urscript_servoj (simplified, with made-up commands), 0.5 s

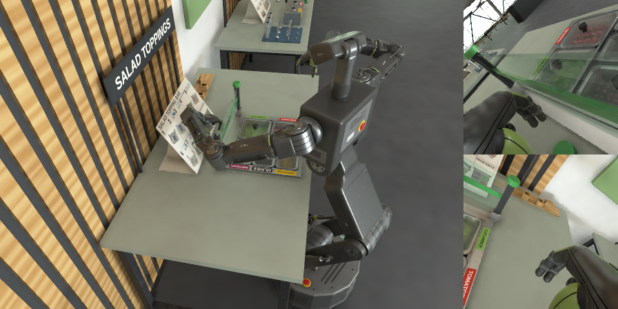R joints 83 94 -62 133 85 -73 33, 365 -335 1099, 1 0 -100, 99 15 1, 59, tips 14 10 124, 23 84 125, 6 84 125, -10 41 66, -21 39 60. L joints 66 35 -64 64 109 -74 -71, 554 150 920, 0 -13 -99, -1 99 -13, 60, tips 15 -9 124, 24 -84 125, 6 -84 126, -10 -40 66, -22 -39 60. Torso joints 448. Base. Camera -440 1038 2019, 52 -52 -68, -74 -67 -5
right: servoj([1.4483, 1.6455, -1.0893, 2.3299, 1.4775, -1.2662, 0.5807])
right: rq_move(99)
right: set_thumb([0.014, 0.010, 0.124])
right: set_index([0.023, 0.084, 0.125])
right: set_middle([0.006, 0.084, 0.125])
right: set_ring([-0.010, 0.041, 0.066])
right: set_little([-0.021, 0.039, 0.060])
left: servoj([1.1469, 0.6031, -1.1153, 1.1129, 1.8961, -1.2858, -1.2389])
left: rq_move(96)
left: set_thumb([0.015, -0.009, 0.124])
left: set_index([0.024, -0.084, 0.125])
left: set_middle([0.006, -0.084, 0.126])
left: set_ring([-0.010, -0.040, 0.066])
left: set_little([-0.022, -0.039, 0.060])
set_torso([0.448])
set_base([0.000, 0.000, 0.0000])

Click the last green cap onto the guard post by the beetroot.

right: servoj([1.4481, 1.6446, -1.0895, 2.3293, 1.4773, -1.2663, 0.5807])
right: set_index([0.024, 0.084, 0.125])
right: set_ring([-0.010, 0.041, 0.065])
right: set_little([-0.020, 0.039, 0.059])
left: servoj([1.1117, 0.5731, -1.1123, 1.0548, 1.8848, -1.2684, -1.2932])
left: rq_move(97)
left: set_thumb([0.015, -0.010, 0.125])
left: set_little([-0.021, -0.039, 0.059])
